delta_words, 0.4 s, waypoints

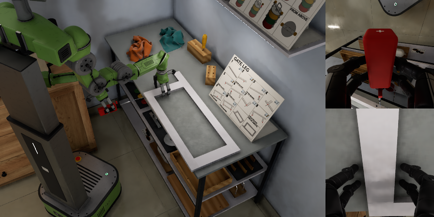R -16 1445 1511, 0 100 0, 42 0 -91, 79, tips 19 -48 147, 18 47 147, -18 48 147, -18 -48 146. L -327 1452 1363, 39 90 -18, -38 34 86, 34, tips 20 25 144, 18 -26 144, -18 -24 144, -18 26 145. Base. Camera 1463, -1 73 68, 100 1 0

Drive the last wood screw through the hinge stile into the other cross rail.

R right 0 open 1t500499500i500500500m500500500r500500500 L right 5 near 4 close 15t500455472i499558453m499557453r499441455 B500500500
